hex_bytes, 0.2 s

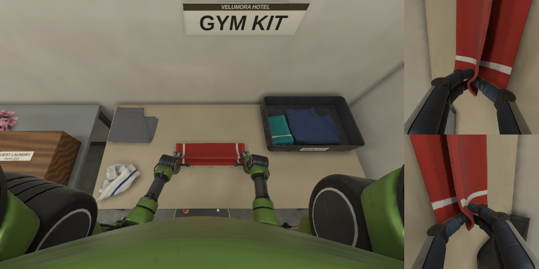R 246 984 337, -7 71 70, 0 -71 71, 0, tips 0 -7 145, 12 2 147, -12 3 147. L -141 984 336, 7 71 71, 0 71 -71, 0, tips 0 6 144, 12 -4 146, -12 -4 147. Base. Head 0 64. Camera 1028, 0 90 44, 100 0 0

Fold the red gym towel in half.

80B7737BC800800800FF48008008008008008008008008008068897BB800800800FF8800800800800800800800800800800800800800800
